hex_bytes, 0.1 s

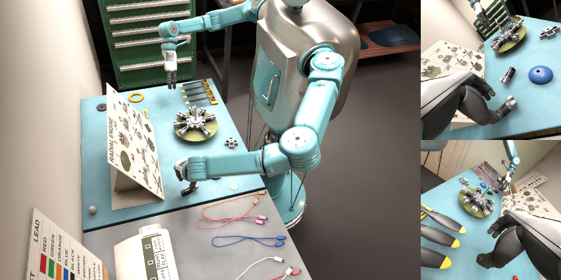R -152 849 1174, 0 100 0, 1 0 -100, 52, tips 15 13 124, 21 80 126, 4 80 125. L -65 898 659, 0 100 1, 57 0 -82, 36, tips 15 -21 124, 21 -72 126, 4 -73 125. Base. Camera 962, 1 72 69, 100 -2 0

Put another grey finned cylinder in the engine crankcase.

80080080080080080075C8008008008008008008008008007F38088608008008009E2800800800800800800800800800800800800
